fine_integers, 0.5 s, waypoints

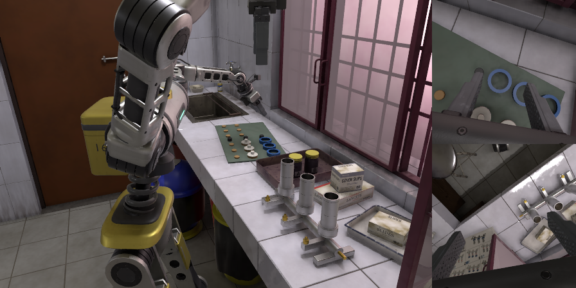R 303 -157 1396, 0 0 -100, 0 100 0, 110. L 354 700 995, 50 26 -83, 45 -89 0, 55. Base. Camera 267 -850 1506, -7 91 -40, 100 6 -4
30336,-15724,139578,0,31415,2,11000,35424,69956,99482,-27960,-6718,-8648,5494,0,0,0

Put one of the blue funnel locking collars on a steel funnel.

30345,-15734,139585,0,31414,6,11000,36875,70334,97989,-23690,-13889,-7298,5494,0,0,0
